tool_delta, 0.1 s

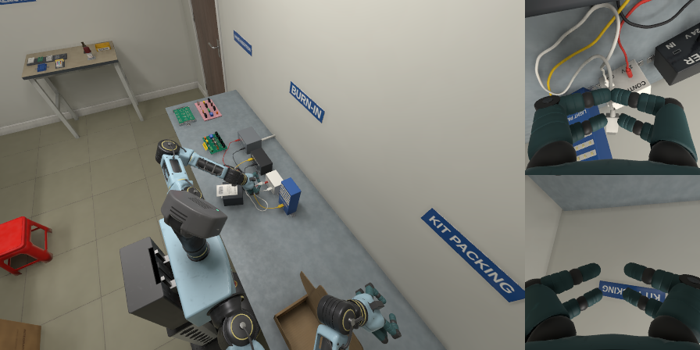R 364 753 114, 81 58 11, -23 14 96, 25, tips 19 -20 109, 19 20 109, -19 20 109, -19 -20 109. L -4 1040 764, 56 76 33, -8 -34 94, 0, tips 19 4 108, 19 -8 108, -19 -14 108, -19 14 108. Base. Camera 1146, 2 78 63, 100 -2 0

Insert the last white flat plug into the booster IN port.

R500500500500500500501t500500499i500500500m500500500r500500500 L544567498506518468500t500494495i500510493m500510494r500490494 B500500500
